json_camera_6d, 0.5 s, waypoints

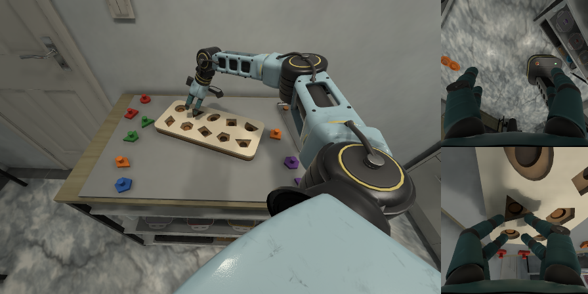R -115 -171 741, -37 52 77, -21 76 -61, 30, tips 18 -23 131, 19 23 132, -19 19 130, -19 -19 130. L -532 284 154, 0 63 78, 73 -53 43, 112, tips 19 66 131, 19 -66 131, -19 -66 131, -19 66 131. Base. Head -43 51. Camera 545, 0 -63 -78
{"right": {"position": [-0.115, -0.171, 0.741], "rotation": [0.907, 0.385, 0.173, -0.208, 0.764, -0.611], "gripper": 0.030, "thumb": [0.018, -0.023, 0.131], "index": [0.019, 0.023, 0.132], "middle": [-0.019, 0.019, 0.130], "ring": [-0.019, -0.019, 0.130]}, "left": {"position": [-0.532, 0.284, 0.154], "rotation": [-0.684, -0.568, 0.458, 0.730, -0.532, 0.429], "gripper": 0.112, "thumb": [0.019, 0.066, 0.131], "index": [0.019, -0.066, 0.131], "middle": [-0.019, -0.066, 0.131], "ring": [-0.019, 0.066, 0.131]}, "base": [0.000, 0.000, 0.000], "head": [-0.753, 0.892]}

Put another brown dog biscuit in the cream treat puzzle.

{"right": {"position": [0.092, -0.150, 0.713], "rotation": [0.917, 0.335, 0.214, -0.135, 0.769, -0.624], "gripper": 0.031, "thumb": [0.018, -0.023, 0.131], "index": [0.019, 0.023, 0.131], "middle": [-0.019, 0.023, 0.131], "ring": [-0.019, -0.023, 0.131]}, "left": {"position": [-0.532, 0.284, 0.154], "rotation": [-0.684, -0.569, 0.457, 0.730, -0.532, 0.429], "gripper": 0.112, "thumb": [0.019, 0.066, 0.131], "index": [0.019, -0.066, 0.131], "middle": [-0.019, -0.066, 0.131], "ring": [-0.019, 0.066, 0.131]}, "base": [0.000, 0.000, 0.000], "head": [-0.753, 0.892]}
